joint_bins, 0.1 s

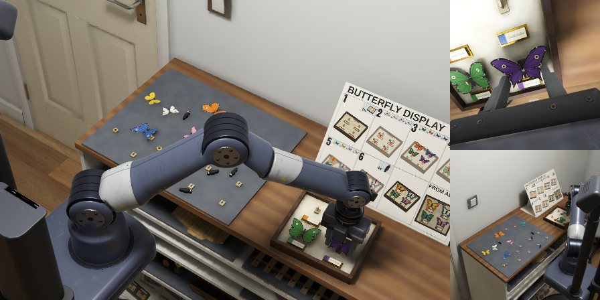R joints 56 61 51 1 68 -59, 401 -502 59, 1 0 -100, 5 -100 0, 53. Torso joints 527. Base. Camera -619 -777 1443, 59 37 -72, 55 -83 3

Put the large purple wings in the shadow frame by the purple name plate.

128 128 128 128 128 128 116 128 128 128 128
